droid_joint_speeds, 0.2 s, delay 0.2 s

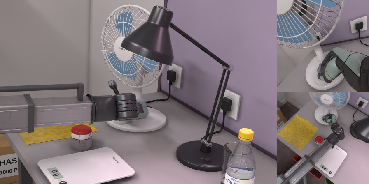R joints -37 88 132 136 61 -61 -11, 528 601 48, -60 55 -58, 66 75 3, 12, tips 16 28 124, 18 66 125, 6 44 64, -10 42 57. Torso joints 411. Camera 909 -754 625, -23 91 -34, 96 26 6

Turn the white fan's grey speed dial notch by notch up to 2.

[-0.14, 0.00, -0.060, -0.060, -0.44, 0.70, 0.69, 1.00, 0.000, 0.000, 0.000, 0.000, 0.000, 0.000, 0.000, 0.000, 0.000, 0.000, 0.000, 0.000, 0.000]
